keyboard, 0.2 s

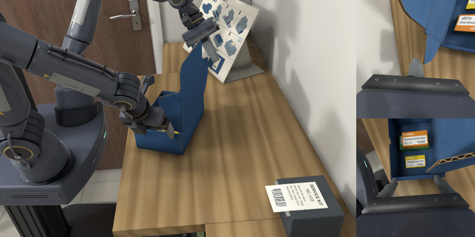R -120 575 781, 16 88 46, 94 0 -33, 100. L 81 474 1026, 43 83 -35, -84 51 18, 0. Base. Camera 1507, -5 56 82, 100 8 0

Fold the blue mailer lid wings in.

L> a18 f3 s6
